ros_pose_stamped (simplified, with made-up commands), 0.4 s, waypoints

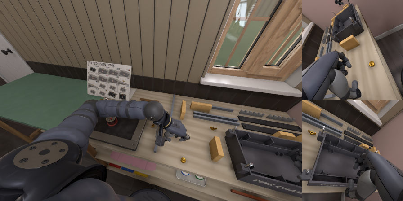R 440 -361 182, 0 0 -100, 99 -16 0, 18, tips 17 24 106, 17 70 107, 7 44 74, -10 40 66, -21 39 60. L 379 46 131, 0 0 -100, -46 89 0, 23, tips 17 -20 107, 16 -73 107, 6 -43 74, -10 -40 66, -22 -39 59. Base. Head 28 42. Camera 124 39 599, 66 35 -67, 47 -88 0
right_pose: {position: {x: 0.4401, y: -0.3613, z: 0.1818}, orientation: {x: -0.761, y: -0.649, z: 0.001, w: 0.001}}
right_gripper: {position: 0.0178}
right_thumb: {thumb_x: 0.0165, thumb_y: 0.0237, thumb_z: 0.1064}
right_index: {index_x: 0.0173, index_y: 0.0696, index_z: 0.1073}
right_middle: {middle_x: 0.0066, middle_y: 0.0436, middle_z: 0.0743}
right_ring: {ring_x: -0.0098, ring_y: 0.0403, ring_z: 0.0661}
right_little: {little_x: -0.0210, little_y: 0.0389, little_z: 0.0599}
left_pose: {position: {x: 0.3790, y: 0.0461, z: 0.1312}, orientation: {x: 0.236, y: -0.972, z: -0.002, w: 0.002}}
left_gripper: {position: 0.0228}
left_thumb: {thumb_x: 0.0170, thumb_y: -0.0205, thumb_z: 0.1067}
left_index: {index_x: 0.0165, index_y: -0.0734, index_z: 0.1075}
left_middle: {middle_x: 0.0062, middle_y: -0.0431, middle_z: 0.0737}
left_ring: {ring_x: -0.0100, ring_y: -0.0400, ring_z: 0.0660}
left_little: {little_x: -0.0218, little_y: -0.0389, little_z: 0.0592}
base: {forward: 0.0000, left: 0.0000, turn_left: 0.000}
head: {pan: 0.488, tilt: 0.735}

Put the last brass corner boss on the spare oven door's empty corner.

right_pose: {position: {x: 0.4401, y: -0.3611, z: 0.1819}, orientation: {x: -0.761, y: -0.649, z: 0.000, w: 0.001}}
right_gripper: {position: 0.0175}
right_thumb: {thumb_x: 0.0162, thumb_y: 0.0239, thumb_z: 0.1065}
right_index: {index_x: 0.0171, index_y: 0.0693, index_z: 0.1069}
right_middle: {middle_x: 0.0066, middle_y: 0.0433, middle_z: 0.0739}
right_ring: {ring_x: -0.0097, ring_y: 0.0403, ring_z: 0.0658}
right_little: {little_x: -0.0211, little_y: 0.0393, little_z: 0.0596}
left_pose: {position: {x: 0.3671, y: -0.0224, z: 0.0513}, orientation: {x: 0.171, y: -0.985, z: 0.000, w: 0.000}}
left_gripper: {position: 0.0230}
left_thumb: {thumb_x: 0.0173, thumb_y: -0.0207, thumb_z: 0.1069}
left_index: {index_x: 0.0161, index_y: -0.0735, index_z: 0.1075}
left_middle: {middle_x: 0.0063, middle_y: -0.0431, middle_z: 0.0738}
left_ring: {ring_x: -0.0103, ring_y: -0.0400, ring_z: 0.0655}
left_little: {little_x: -0.0215, little_y: -0.0389, little_z: 0.0589}
head: {pan: 0.486, tilt: 0.735}
